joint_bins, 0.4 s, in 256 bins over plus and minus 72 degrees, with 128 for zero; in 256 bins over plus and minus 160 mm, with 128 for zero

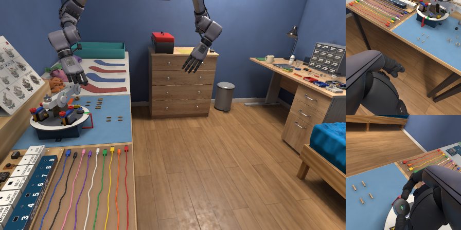R joints -26 40 113 53 -54 -17, 313 -358 197, -16 10 -98, 88 47 -9, 14, tips 15 25 109, 23 65 110, 5 44 66, -12 42 59, -28 39 53. L joints -35 26 138 51 -86 0, 179 211 269, -53 -26 -81, -77 55 32, 96, tips 15 12 123, 26 -105 124, 5 -106 125, -16 -106 122, -40 -102 103. Torso joints 772. Base. Camera 1364 -141 568, -86 20 -46, 20 98 5

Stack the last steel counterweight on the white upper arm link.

128 127 128 128 128 128 0 128 128 128 128 128 128 128 128 128 128 128 128 128 128 128 128 130 128 129 129 129 255 128 128 128 128 128 128 128 128 128 128 128 128 128 128 128 128 129 93 127
